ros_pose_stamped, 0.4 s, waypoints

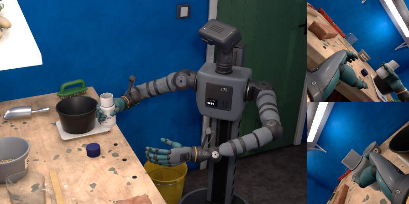R 537 -342 1058, 91 40 1, 40 -91 12, 19, tips 16 27 122, 21 68 123, 3 54 122, -12 58 120, -28 72 109. L 552 -125 975, -19 -98 2, -98 19 -10, 88, tips 15 5 124, 21 -99 125, 4 -99 126, -13 -98 122, -27 -96 106. Camera 1789 399 1868, -81 -35 -47, -39 92 0
right_pose: {position: {x: 0.5372, y: -0.3422, z: 1.0582}, orientation: {x: -0.678, y: -0.186, z: -0.703, w: 0.106}}
right_gripper: {position: 0.0193}
right_thumb: {thumb_x: 0.0158, thumb_y: 0.0267, thumb_z: 0.1215}
right_index: {index_x: 0.0206, index_y: 0.0676, index_z: 0.1227}
right_middle: {middle_x: 0.0033, middle_y: 0.0543, middle_z: 0.1225}
right_ring: {ring_x: -0.0125, ring_y: 0.0581, ring_z: 0.1198}
right_little: {little_x: -0.0275, little_y: 0.0716, little_z: 0.1092}
left_pose: {position: {x: 0.5517, y: -0.1249, z: 0.9751}, orientation: {x: 0.418, y: -0.562, z: 0.480, w: 0.528}}
left_gripper: {position: 0.0883}
left_thumb: {thumb_x: 0.0145, thumb_y: 0.0048, thumb_z: 0.1243}
left_index: {index_x: 0.0208, index_y: -0.0986, index_z: 0.1254}
left_middle: {middle_x: 0.0040, middle_y: -0.0985, middle_z: 0.1255}
left_ring: {ring_x: -0.0125, ring_y: -0.0983, ring_z: 0.1218}
left_little: {little_x: -0.0274, little_y: -0.0965, little_z: 0.1063}

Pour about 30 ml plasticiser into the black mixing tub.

right_pose: {position: {x: 0.5112, y: -0.4043, z: 1.0939}, orientation: {x: -0.694, y: -0.202, z: -0.686, w: 0.081}}
right_gripper: {position: 0.0041}
right_thumb: {thumb_x: 0.0158, thumb_y: 0.0647, thumb_z: 0.1055}
right_index: {index_x: 0.0204, index_y: 0.0501, index_z: 0.1186}
right_middle: {middle_x: 0.0043, middle_y: 0.0453, middle_z: 0.1195}
right_ring: {ring_x: -0.0115, ring_y: 0.0541, ring_z: 0.1188}
right_little: {little_x: -0.0255, little_y: 0.0686, little_z: 0.1082}
left_pose: {position: {x: 0.5517, y: -0.1249, z: 0.9750}, orientation: {x: 0.418, y: -0.562, z: 0.480, w: 0.528}}
left_gripper: {position: 0.0885}
left_thumb: {thumb_x: 0.0146, thumb_y: 0.0051, thumb_z: 0.1244}
left_index: {index_x: 0.0209, index_y: -0.0989, index_z: 0.1252}
left_middle: {middle_x: 0.0043, middle_y: -0.0980, middle_z: 0.1252}
left_ring: {ring_x: -0.0125, ring_y: -0.0985, ring_z: 0.1217}
left_little: {little_x: -0.0279, little_y: -0.0993, little_z: 0.1048}
